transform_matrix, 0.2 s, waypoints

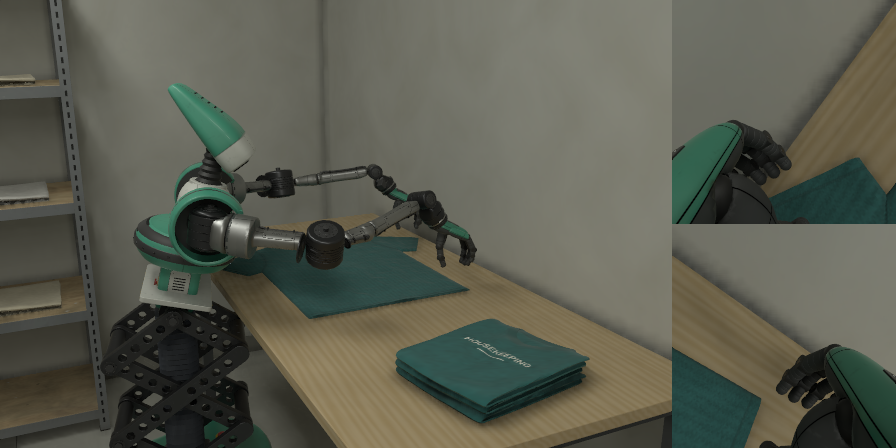R 756 -130 95, 3 1 -100, 99 16 3, 46, tips 15 16 124, 21 78 126, 4 78 125, -12 78 122, -28 80 109. L 762 344 77, 5 -1 -100, -98 20 -5, 47, tips 15 -16 124, 21 -78 125, 4 -78 125, -12 -78 122, -27 -81 109. Base. Camera 92 -1896 707, 18 95 -26, 98 -19 -2
right matrix: -0.158 0.987 0.029 0.756 0.987 0.157 0.012 -0.130 0.007 0.031 -1.000 0.095; gripper: 0.046; thumb: 0.015 0.016 0.124; index: 0.021 0.078 0.126; middle: 0.004 0.078 0.125; ring: -0.012 0.078 0.122; little: -0.028 0.080 0.109
left matrix: -0.201 -0.978 0.049 0.762 -0.980 0.201 -0.007 0.344 -0.003 -0.050 -0.999 0.077; gripper: 0.047; thumb: 0.015 -0.016 0.124; index: 0.021 -0.078 0.125; middle: 0.004 -0.078 0.125; ring: -0.012 -0.078 0.122; little: -0.027 -0.081 0.109
base: 0.000 0.000 0.000

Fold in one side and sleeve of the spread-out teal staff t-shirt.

right matrix: -0.185 0.982 0.036 0.767 0.983 0.185 0.017 -0.116 0.010 0.038 -0.999 0.073
left matrix: -0.212 -0.976 0.054 0.770 -0.977 0.212 -0.010 0.349 -0.002 -0.055 -0.999 0.062; thumb: 0.015 -0.016 0.125; index: 0.021 -0.078 0.126
